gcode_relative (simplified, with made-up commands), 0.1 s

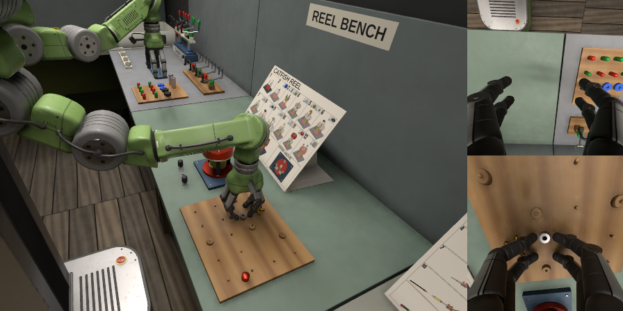R 507 -292 25, 0 0 -100, -99 11 0, 23, tips 18 -20 147, 18 20 146, -18 20 146, -18 -20 147. L 446 400 203, 0 0 -100, -1 100 0, 108, tips 18 62 147, 18 -62 146, -18 -62 147, -18 62 147. Base. Camera 229 -758 588, 38 73 -57, 90 -43 6

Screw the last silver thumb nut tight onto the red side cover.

T1 G91 G1 X0.0 Y0.0 Z0.0 A0.0 B0.0 C0.0 S22.5
T1 M100 (thumb) 0.0 2.0 -0.5
T1 M100 (middle) 0.0 -1.0 0.0
T1 M100 (ring) 0.0 1.5 0.0
